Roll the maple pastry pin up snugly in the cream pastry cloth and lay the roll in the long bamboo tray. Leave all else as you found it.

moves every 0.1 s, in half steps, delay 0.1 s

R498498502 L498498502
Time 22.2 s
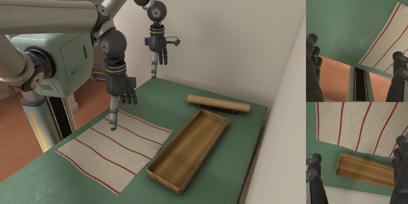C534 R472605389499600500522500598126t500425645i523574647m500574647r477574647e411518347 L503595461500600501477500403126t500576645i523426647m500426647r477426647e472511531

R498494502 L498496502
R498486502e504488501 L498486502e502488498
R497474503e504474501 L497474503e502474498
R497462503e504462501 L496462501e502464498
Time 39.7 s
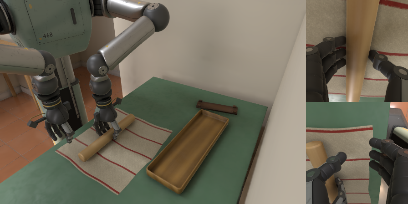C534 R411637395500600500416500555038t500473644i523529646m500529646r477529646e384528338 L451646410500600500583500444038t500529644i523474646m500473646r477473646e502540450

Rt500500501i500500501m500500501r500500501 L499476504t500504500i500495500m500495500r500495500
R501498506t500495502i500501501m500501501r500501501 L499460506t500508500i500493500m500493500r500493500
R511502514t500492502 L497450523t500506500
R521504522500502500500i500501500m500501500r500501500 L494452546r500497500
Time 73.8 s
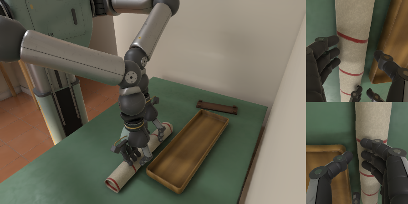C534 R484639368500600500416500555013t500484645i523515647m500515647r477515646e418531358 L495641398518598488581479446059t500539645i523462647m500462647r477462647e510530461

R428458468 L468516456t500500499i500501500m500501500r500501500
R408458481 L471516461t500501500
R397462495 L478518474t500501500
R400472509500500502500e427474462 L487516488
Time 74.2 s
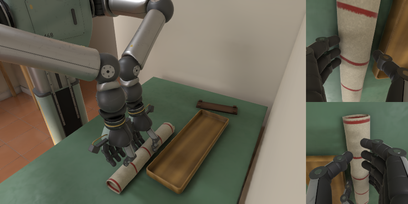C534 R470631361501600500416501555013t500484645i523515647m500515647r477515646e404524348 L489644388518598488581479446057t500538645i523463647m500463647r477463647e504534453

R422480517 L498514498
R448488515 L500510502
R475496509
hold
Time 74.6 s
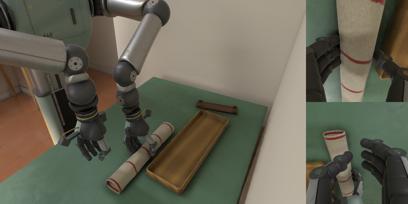C534 R453626363501600500416500555013t500484645i523515647m500515647r477515647e390520341 L488647386518598488581479446057t500538645i523463647m500463647r477463646e502536451

hold
hold
L501502504498500498500r500499500
Lt500498500i500502500m500502500r500501500
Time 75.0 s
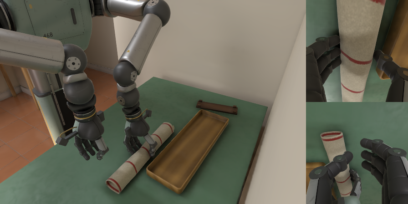C534 R452626363500600500416500555013t500484645i523515647m500515647r477515647e390520341 L488647386517598489581479445057t500538645i523463647m500463646r477463646e502536451

L502498502t500495500i500505500m500505500r500505500
L504496501t500491500i500509500m500508500r500509500
Lt500489500i500511500m500511500r500511500
L500496502t500489500i500511500m500511500r500511500
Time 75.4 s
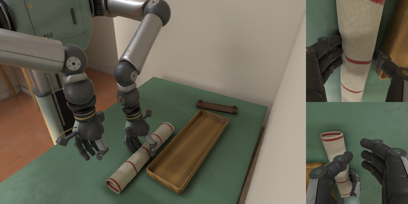C534 R452626363500600500416500555013t500484645i523515647m500515647r477515647e390520341 L488647386518598488581478446049t500535645i523467647m500467647r477467647e503536451

Lt500489497i500505499m500506499r500506499
Lt500476492i500512497m500512497r500512497
Lt500467487i500517495m500517495r500517495
hold
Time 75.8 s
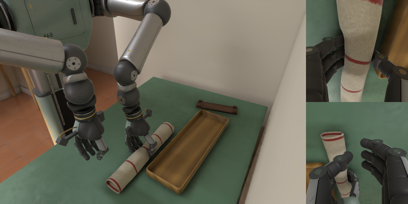C534 R452626363500600500416500555013t500484645i523515647m500515647r477515647e390520341 L488647386518598488581478446039t500530645i523473647m500472647r477472647e503536451

hold
Lt500469487
hold
L498496502
L498482502
L500466502
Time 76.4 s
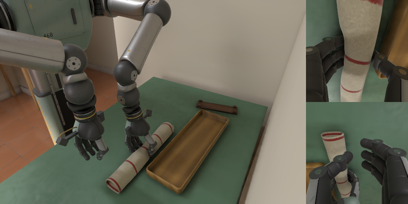C534 R452626363500600500416500555013t500484645i523515647m500515647r477515647e390520341 L488646386518598488581478446039t500529645i523473647m500472647r477472647e503536451

L500444502
L505428503
L528428506
L555442511500502500500
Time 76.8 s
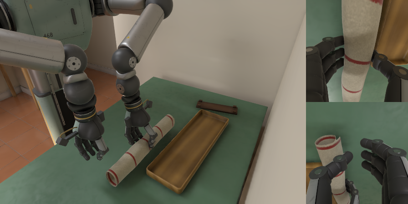C534 R452626363500600500416500555013t500484645i523515647m500515647r477515647e390520341 L489634386518598487581478446039t500529645i523473647m500472647r477472647e504530453

L579470516e521474532
L592492517
L594502517500502500500
L595500515
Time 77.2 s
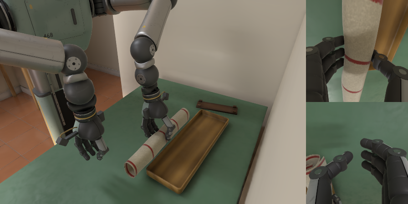C534 R452626363500600500416500555013t500484645i523515647m500515647r477515647e390520341 L507630388518598488580478445039t500529645i523473647m500472647r477472647e509524460

L594500517500502500500
L592500517
L583502515
L572500513500502498500
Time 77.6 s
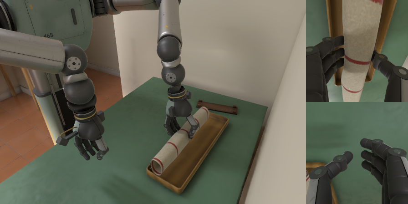C534 R452626363500600500416500555013t500484645i523515647m500515647r477515647e390520341 L527630391517598488580479444039t500529645i523473647m500472647r477472647e513525466

L560500512
L547498510
L534498507
L524498505
